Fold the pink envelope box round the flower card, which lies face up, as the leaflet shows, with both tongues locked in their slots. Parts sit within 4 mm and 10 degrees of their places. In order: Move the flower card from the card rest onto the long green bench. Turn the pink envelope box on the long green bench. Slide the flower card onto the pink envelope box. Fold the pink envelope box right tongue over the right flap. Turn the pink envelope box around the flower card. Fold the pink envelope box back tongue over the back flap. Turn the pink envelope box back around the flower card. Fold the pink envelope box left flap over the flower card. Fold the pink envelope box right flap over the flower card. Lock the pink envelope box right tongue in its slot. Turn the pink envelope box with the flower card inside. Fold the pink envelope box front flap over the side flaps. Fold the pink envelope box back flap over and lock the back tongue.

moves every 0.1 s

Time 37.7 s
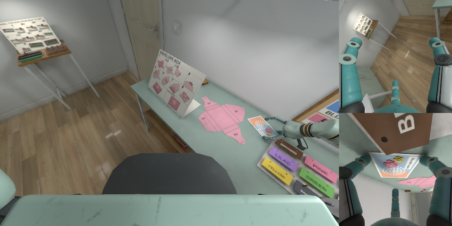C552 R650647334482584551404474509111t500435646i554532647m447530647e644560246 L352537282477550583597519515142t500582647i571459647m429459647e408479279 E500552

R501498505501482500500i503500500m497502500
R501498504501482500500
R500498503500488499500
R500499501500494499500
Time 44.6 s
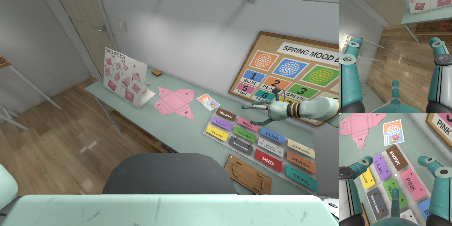C552 R609617345459572556588548502104t500440647i552530647m448530647e644555245 L351540280476557579596523513142t500582647i571459647m429459647e408480281 E500552

L495507490490500502500e497512515
L495509489488501502500e496514517
L494509488487501503500e496516518
L494509486485501504500
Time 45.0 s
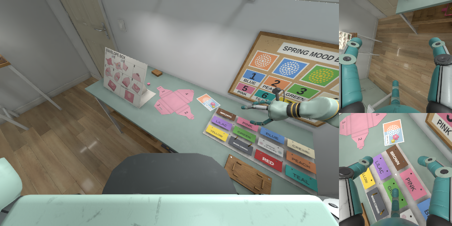C552 R609617345459572556588548502104t500440647i552530647m448530647e644555245 L349544276474567569596528508142t500582647i571459647m429459647e406485286 E500552

L493509483484501504500
L493509481482501503500
L493508480481501503500e494524521
L493507479479501504500e494527524
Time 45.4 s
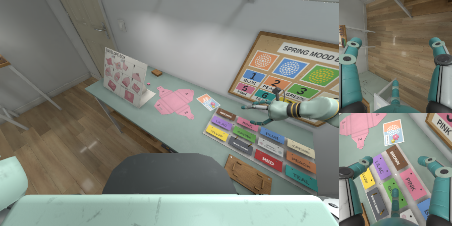C552 R609617345459572556588548502104t500440647i552530647m448530647e644555245 L347547269472581552594533500142t500582647i571459647m429459647e405491292 E500552

L493505477477501504500e494529523
L493503476476502503500e494529521
L493501474475502503500e493532520
L494497473473502503500e494534520
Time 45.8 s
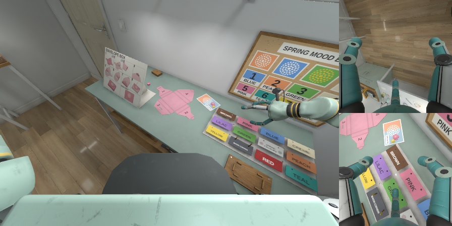C552 R609617345459572556588548502104t500440647i552530647m448530647e644555245 L344549259469592525593535487142t500582647i571459647m429459647e402501299 E500552

L494494472471502503500e494536520
L495490473470502502500e493539519
L496486474469502502500e493540517
L497482475468502501500e493543516
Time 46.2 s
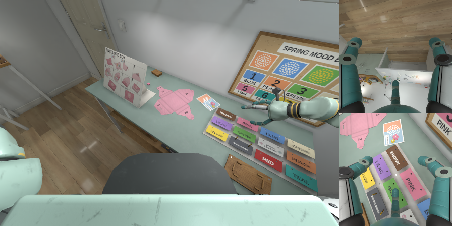C552 R609617345459572556588548502104t500440647i552530647m448530647e644555245 L343545248466594489591530471142t500582647i571459647m429459647e399515306 E500552

L498478477466502501500e492545513
L499473480465502500500e492546511
L500469484463502500500e492549509
L501465489462501499500e492549506
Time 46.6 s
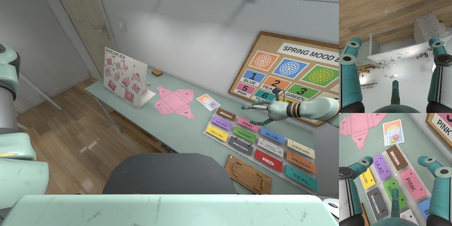C552 R609617345459572556588548502104t500440647i552530647m448530647e644555245 L343535240465579450590513458142t500582647i571459647m429459647e396532310 E500552

L503462495461500499500e492550503
L505459502460499498500e492552500
L507457510459499498500e491553496
L509457518459498497500e490552492
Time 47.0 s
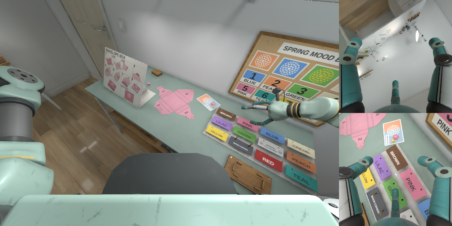C552 R609617345459572556588548502104t500440647i552530647m448530647e644555245 L345518241467544416590489459142t500582647i571459647m429459647e393550310 E500552

L511458526458496498500e490553488
L511461533459495499500e489551484
L512466539459495500500e487549479
L513472541461495501500e484547473
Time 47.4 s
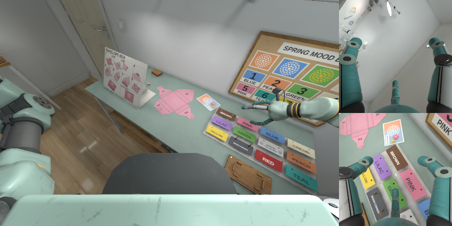C552 R609617345459572556588548502104t500440647i552530647m448530647e644555244 L350503254473495404592469476142t500582647i571459647m429459647e388569304 E500552

L513478542463495503500e481543467
L512484540466495505500e477537460
L511488539468497506500e473530454
L510492537469499507500e471522450
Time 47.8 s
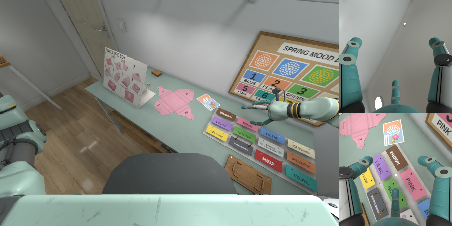C552 R609617345459572556588548502104t500440647i552530647m448530647e645555244 L355496270480453414595469495142t500582647i571459647m429459647e380584290 E500552

L510495536470501508500e469514447
L510498537470503508500e469505445
L511502540470504508500e470496445
L511507544468504507500e472488447
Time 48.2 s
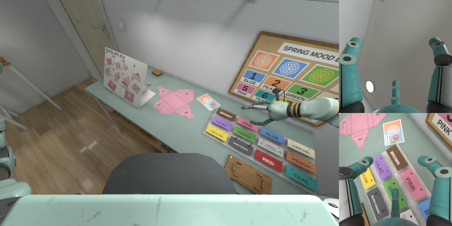C552 R609617345459572556588548502104t500440647i552530647m448530647e645555245 L359495286484421440598478502142t500582647i571459647m429459647e368587269 E500552

L512513547467503506500e475481451
L514519551465502506500e477474455
L520525554463499508500e479466459
L534534559459493517500e481458463
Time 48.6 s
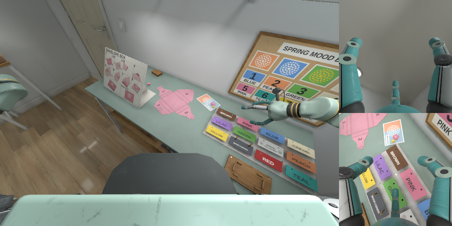C552 R609617345459572556588548502104t500440647i552530647m448530647e645555245 L365503308492402483599490509142t500582647i571459647m429459647e359577252 E500552

L561545561458484535500e484451471
L583553552467479552500e489455482
L587555533482479558500e494466493
L578551514498482556500
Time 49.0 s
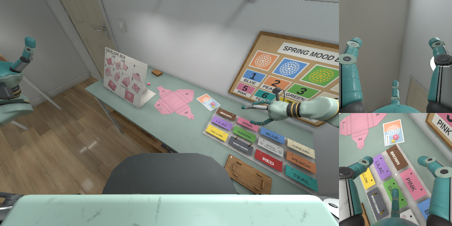C552 R609617345459572556588548502104t500440647i552530647m448530647e645555245 L396522326549416524580554526142t500582647i571459647m429459647e355562244 E500552

L566547501509486552500
L556544493517489548500e499491501
L548542488523491544500
L542540485528494541500
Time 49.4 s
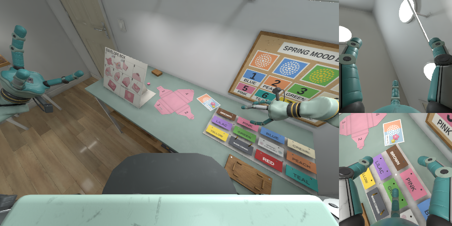C552 R609617345459572556588548502104t500440647i552530647m448530647e645555245 L417540324586453519532580551142t500582647i571459647m429459647e354557244 E500552

L537539484531497538500e500499504
L531539484533499536500
L525539485534501534500
L519540488534503533500
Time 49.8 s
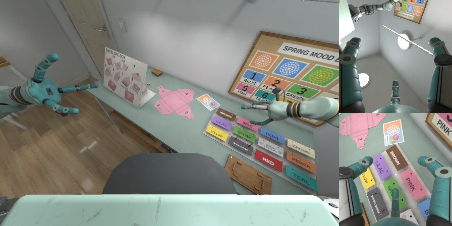C552 R609617345459572556588548502104t500440647i552530647m448530647e645555245 L429557319599490508499558582142t500582647i571459647m429459647e354557245 E500552

L514539491535504531500e500500505
L508537495535505530500e500497505
L503535498535506529500
L498533502534507529500
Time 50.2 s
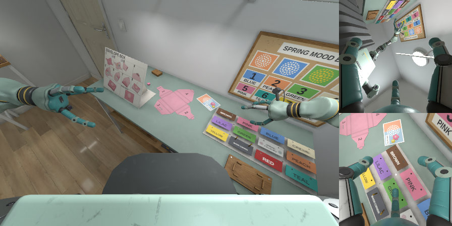C552 R609617345459572556588548502104t500440647i552530647m448530647e645555245 L432572318597525505491513599142t500582647i571459647m429459647e355556247 E500552

L495531505534508528500
L492528508533509527500e500499506
L489524511532509526500e501498506
L486520513530510526500e500497506
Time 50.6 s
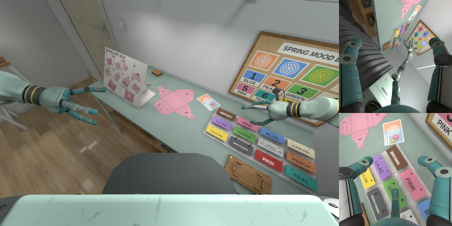C552 R609617345459572556588548502104t500440647i552530647m448530647e645555245 L429584321584553512505470595142t500582647i571459647m429459647e355556248 E500552

L484517515529510525500
L483513517528510525500
L483509518527510524500
L482505519526510523500
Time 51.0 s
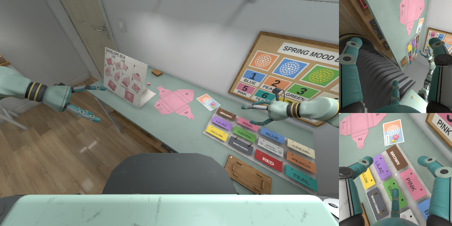C552 R609617345459572556588548502104t500440647i552530647m448530647e645555245 L422589329566571525531444577142t500582647i571459647m429459647e355555249 E500552

L482502519524509522500e500497505
L482499519523509522500e500496504
L483496519521509521500e500497504
L483494518520509520500e500498504
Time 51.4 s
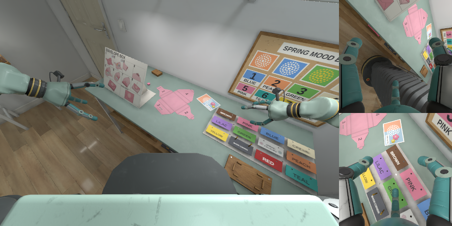C552 R609617345459572556588548502104t500440647i552530647m448530647e645555245 L415590336551577538553437556142t500582647i571459647m429459647e355554250 E500552

L485492517518508519500e500498504
L485491516517507519500e500498503
L486489515516506518500e500498503
L487489514515506516500
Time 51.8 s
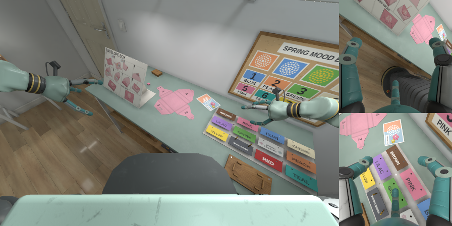C552 R609617345459572556588548502104t500440647i552530647m448530647e645555245 L409586344535577553575443534142t500582647i571459647m429459647e355553251 E500552

L489488512514506515500
L490488511512505514500
L491488510511504513500
L492489509509504511500
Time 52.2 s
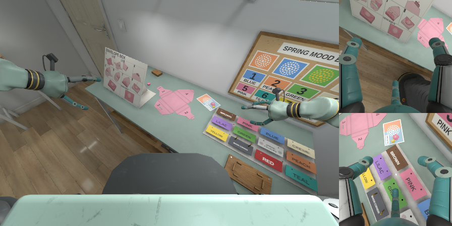C552 R609617345459572556588548502104t500440647i552530647m448530647e645555245 L405582348525574562586453521142t500582647i571459647m429459647e355552252 E500552

L493490507508504510500
L494490506507503509500
L495491505506502507500
L496493504505502506500
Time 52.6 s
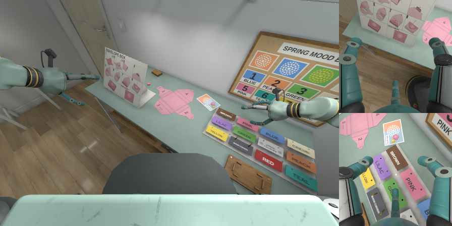C552 R609617345459572556588548502104t500440647i552530647m448530647e645555245 L403579351520571568591461514142t500582647i571459647m429459647e355552252 E500552

L497494502504501504500
hold
L499497500501500501500
hold
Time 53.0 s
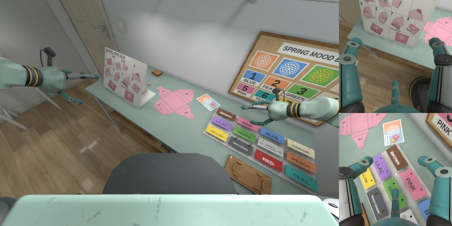C552 R609617345459572556588548502104t500440647i552530647m448530647e645555245 L402578352518570569592464512142t500582647i571459647m429459647e355552252 E500552

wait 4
L500498498
L500498497
hold
hold
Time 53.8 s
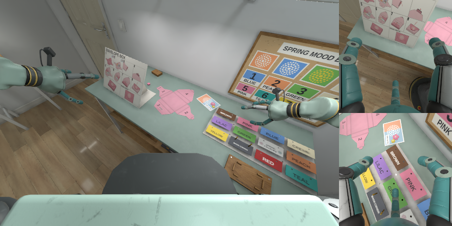C552 R609617345459572556588548502104t500440647i552530647m448530647e645555245 L402578352518570569593464512142t500582647i571459647m429459647e355552252 E500552

hold
R488501507501499500500e501502501 L521505503500504500500t500495500i496503500m504503500e503501515
R475504516502497500500e496519518 L543511508500507500500t500488500i490506500m510506500
R467506522503496500500 L558515512500509500500t500489500i490506500m510506500e511512542
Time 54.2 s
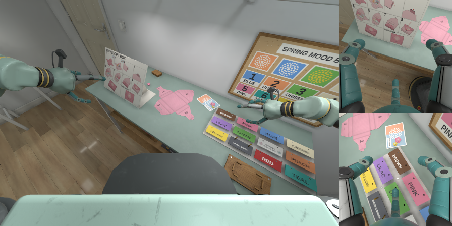C552 R603618349458571557588548505104t500440647i552530647m448530647e644558248 L412581354522570568593464507131t500573647i564463647m436463647e356553257 E500552

R466509523503496499500 L560517512500509500500t500491500i490505500m510505500e514514544
R467506522503496499500 L560515511501509500500t500494500i490505500m510505500
R466505521503496499500 L560515510501510500500t500495500i496502500m504502500
R466505520503496500500 L559515510500510500500t500495500i497502500m503502500
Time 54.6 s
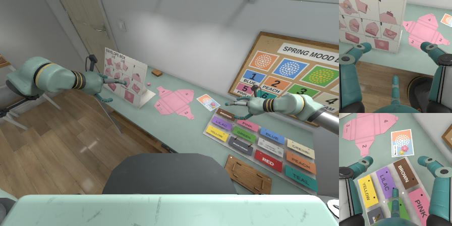C552 R591622357455569557588547511104t500440647i552530647m448530647e641567257 L435587358530569565593464495112t500565647i555468647m445468647e362559273 E500552

R466505521504496500500 L559515510500509500500t500501500i497502500m503502500
R467506521504496500500 L559516511500509500500t500493501i484509500m516509500
R467506522503496499500 L559517512500509500500t500498500i498501500m502501500
R466505521503496499500 L557518514500509500500t500496500i497502500m503502500
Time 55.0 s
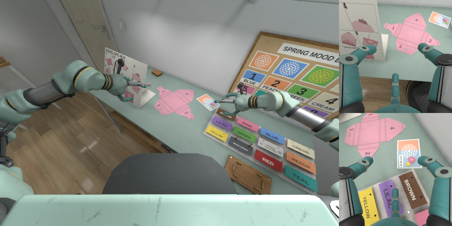C552 R578624365453567557587546518104t500440647i552530647m448530647e636574267 L457594363537570561592464484097t500561647i547473647m453473647e373565290 E500552

R466505521503496499500 L555519516500508500500t500500499i507496499m493496499
R466505521504496500500 L551522521499507501500
R466506521503496500500 L546524526499505501500
R466506521503496499500 L538528532498503502500
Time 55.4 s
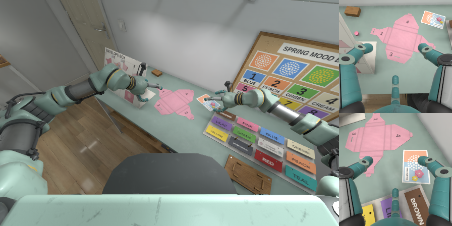C552 R565627374450565557586545524104t500440647i552530647m448530647e629581277 L476603371541571556591465477105t500560647i552470646m448470646e388571303 E500552

R466505522503496499500 L531530536497502502500
R466505521504496499500 L523532540496500503500
R466505521504496500500 L516532542496498503500
R466505521504496500500 L510533544496497503500
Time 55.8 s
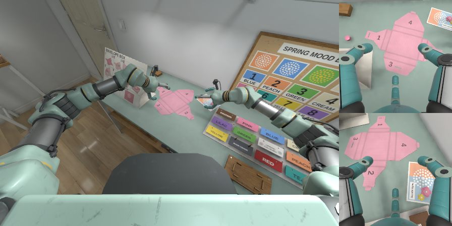C552 R553629382447563557585543531104t500440647i552530647m448530647e620586286 L485615387539576552592467479105t500560647i552470646m448470646e404575312 E500552

R466505521503497499500 L507533544496496503500
R466506521503497499500 L505533545496496503500
R467505521503496499500 L504532544496496503500
R471505518503496500500 L502528539496496503500
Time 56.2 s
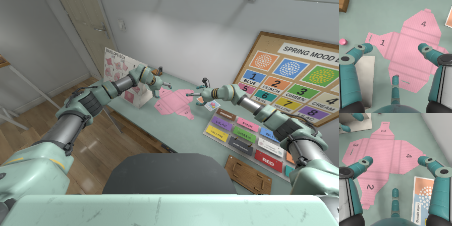C552 R540632390445561556583541537104t500440647i552530647m448530647e610589295 L487629404533581549594470485105t500560647i552470646m448470646e421578318 E500552

R475503515503497500500 L502523533497496503500
R478502513502498500500 L501519529498497502500
R484500508 L501512519499498501500
hold
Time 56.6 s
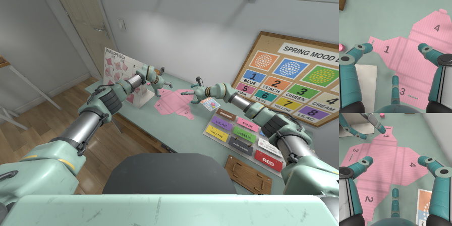C552 R533634395443560556582541540104t500440647i552530647m448530647e602591300 L488636413530583547595472489105t500560647i552470646m448470646e439577321 E500552

R498499499501500499500 L498499500
hold
hold
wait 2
L499498497
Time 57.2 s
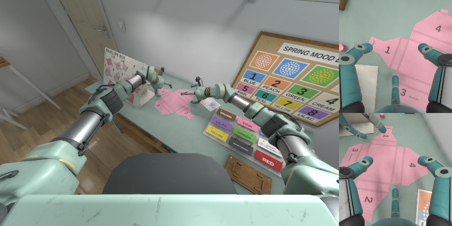C552 R533634395443560556582540540104t500440647i552530647m448530647e602591300 L488636414530583548595472489105t500560647i552470646m448470646e440577322 E500552

hold
L498497496
hold
hold
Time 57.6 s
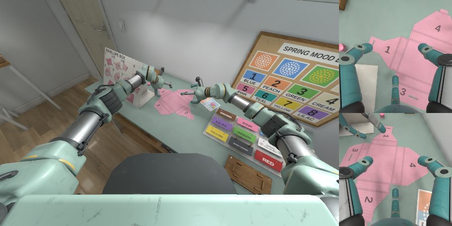C552 R533634395443560556582540540104t500440647i552530647m448530647e602591300 L488636413530583548595472489105t500560647i552470646m448470646e439577322 E500552

hold
R495507502 L493509503
R491515504 L489519507
R490517503 L491521505
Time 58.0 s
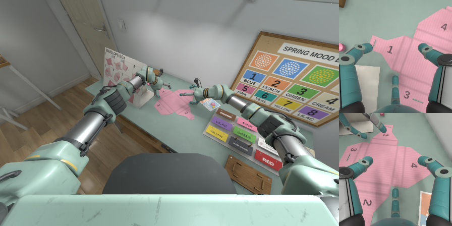C552 R531637396443560556582540540104t500440647i552530647m448530647e600592301 L485640416530583547595472489105t500560647i552470646m448470646e444578322 E500552

R493512501 L497514500
R494506500 L502506496
R494502499 L504501495
R494499499 L505500495m499500501
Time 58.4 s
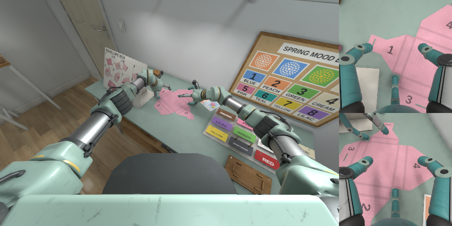C552 R529640397443560556582540540104t500440647i552530647m448530647e597594302 L486643417530583547595472489105t500560647i552470646m449469646e450578322 E500552

R495499499 L505500495
hold
R498499499 Lm497501500
Lm496501500
hold
Lm495500500
hold
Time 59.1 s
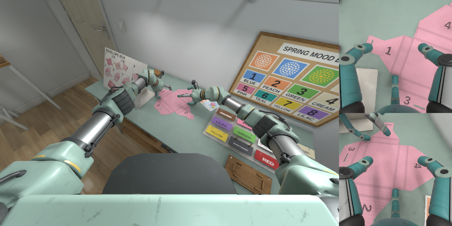C552 R529640397444560556583540540104t500440647i552530647m448530647e596594303 L487643417529583547596472489104t500560647i552470646m450470647e452578322 E500552

L501499495m494500500
R500498498 L502499493
R502498496 L502499491m494500500
R504498495 L503500488m494500500
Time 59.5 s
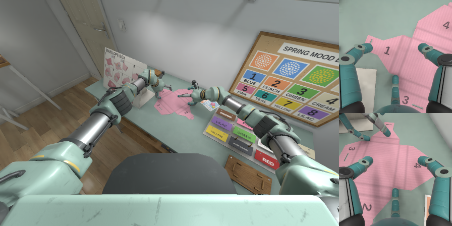C552 R529640397443560556582540540104t500440647i552530647m448530647e596594302 L488643416529583548596472489104t500560647i552470646m449471647e449579321 E500552

R506498493 L505500485
R508498491 L506500482m493499500
R510499489 L507499478
R510499488 L508500475
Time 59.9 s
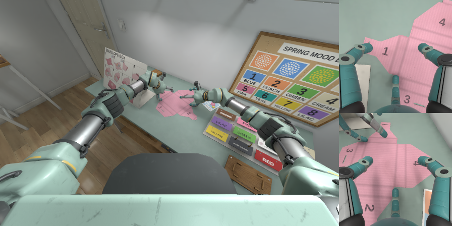C552 R533640394443560556582540540104t500440647i552530647m448530647e600594300 L490643410529583548596472489105t500560647i552470646m448471647e440581320 E500552

R510499487 L508500470m493498499
R510498487500499500500 L508501466
R507498487 L505500463500501500500m494497499
R504498487 L503500462500502499500
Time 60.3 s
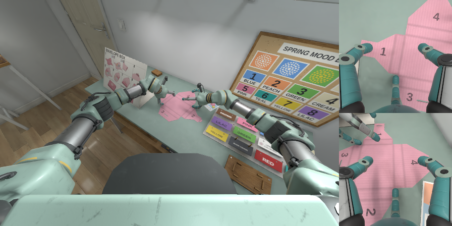C552 R536640389443560556582540541104t500440647i552530647m448530647e605594296 L493643398529583548596473488105t500560647i552470646m447470647e430584318 E500552

R500498488500499500500 L500500461500502499500m494497499
R497498489500498500500 L498501461500502499500
R493499491 L496501461501502499500m495498499
R490499492500498500500 L493501461501503499500
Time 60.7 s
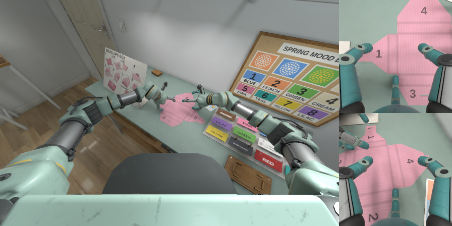C552 R535640386442560555581540542104t500440647i552530647m448530647e607595294 L493643385532582548595472485105t500560647i552470646m447470646e419586315 E500552

R487499493500497500500 L491500461501504499500
R483499494500496500500 L490500462501504499500
R480498495500496500500 L489500463501505498500m495497500
R477498496500496500500 L489500463501506498500
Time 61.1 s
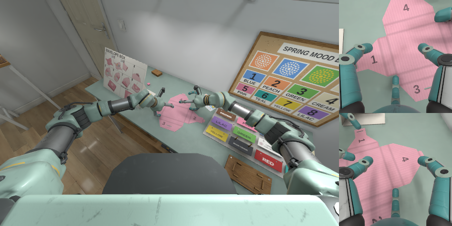C552 R529640384439560552579540546104t500440647i552530647m448530647e605595295 L490642372536580548593471479105t500560647i552470646m447470646e409587310 E500552

R475498497500495500500 L488500462501507498500
R473498498500494500500 L488500462502508498500m495497500
R472498498500493500500 L489500462503510497500
R472499498500492500500 L490500463503512496500
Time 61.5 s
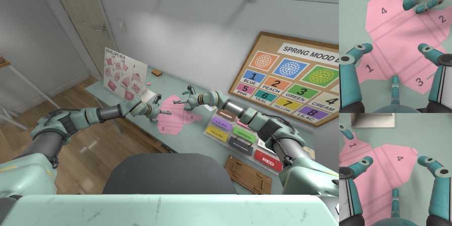C552 R519640383435560547575540552104t500440647i552530647m448530647e600595299 L486642359543578546590469468105t500560647i552470646m448470647e398589303 E500552

R473499497500490500500 L492499465503514496500m495498499
R477498496500489500500 L495499468503516495500
R483498494500488501500 L498499472504517495500m494498499
R489498493500488501500 L500499476504517494500
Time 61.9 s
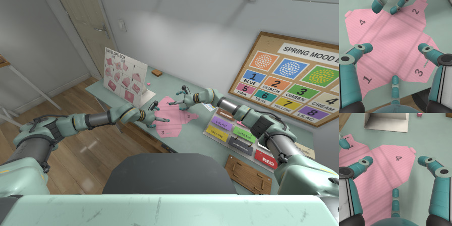C552 R511640382429560537567540563104t500440647i552530647m448531647e595595303 L485641349556573540580467449105t500560647i552470646m448469647e390589296 E500552

R495499492500488500500 L501499479503517494500
R498498490500488500500 L501499481502517494500
R501498488500488500500 L499499484502517494500
R502498486500488500500 L498499485502517493500
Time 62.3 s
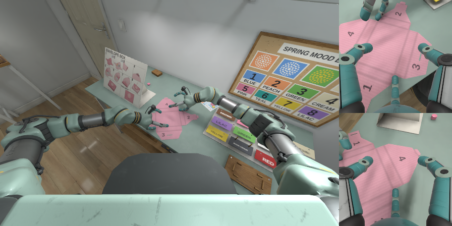C552 R510640378424560526556540572104t500440647i552530647m448530647e593594304 L485641343568567528564464432105t500560647i552470646m449469647e385585294 E500552

R502499486500489500500 L495499487502515493500m493499499
R501499486500490500500 L494499489501513494500
R500499488500492500500 L494499491501511496500
R499499490500494500500 L494499492500509497500
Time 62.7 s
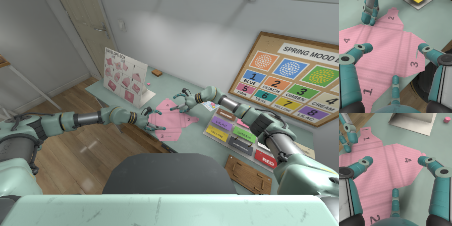C552 R511640373422560516547540579104t500440647i552530647m448530647e594594305 L483640339576562518550461422105t500560647i552470646m448471646e382581293 E500552

R499499492500496500500 L495499494500506498500m493498500
R499498494500497500500 L496499494500504498500m493497500
R501498497 L497498494
R503496501 L496497494
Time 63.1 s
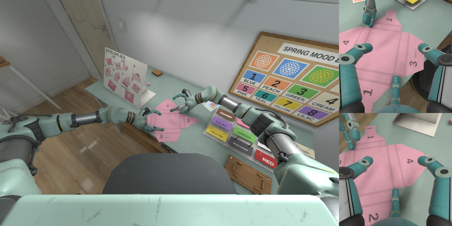C552 R511640372421560513544540580104t500440647i552530647m448530647e594594305 L482640338578560515545461420106t500560647i552470646m447470647e381581292 E500552

R505492504 L496494493m494497499
R505487505 L495489492m495497499
R505483503 L496483492
R503481502 L497480494m503501500
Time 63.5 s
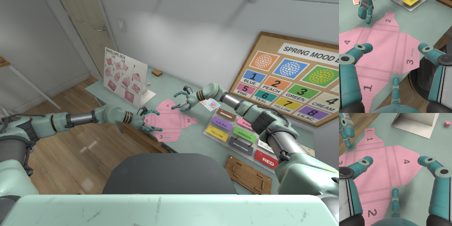C552 R512636374421560513544540580104t500440647i552530647m448530647e595591305 L480636336578560515545461420109t500560647i552470646m442468646e379579290 E500552

R502485500 L499485496m505502500
Lm505502500
hold
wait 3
R501499498 L502499499
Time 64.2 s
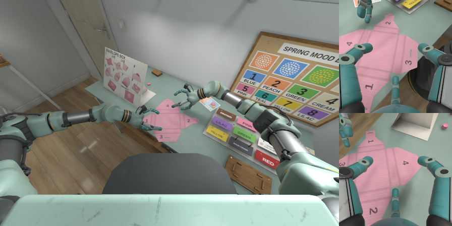C552 R513633374421560513544540580104t500440647i552530647m448530647e596590306 L480633336578560514545460420106t500560647i552470646m447470646e377577290 E500552

L502499500
hold
hold
hold
